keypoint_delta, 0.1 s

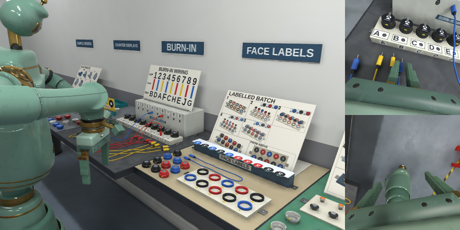R -221 371 731, -1 100 0, -20 0 -98, 110. L -341 498 1558, 52 71 47, 67 0 -74, 18. Base. Camera 528, 0 28 96, 100 1 0

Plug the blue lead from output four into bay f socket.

R500500500500500500500500500 L500512500501501500501501500 B500500500
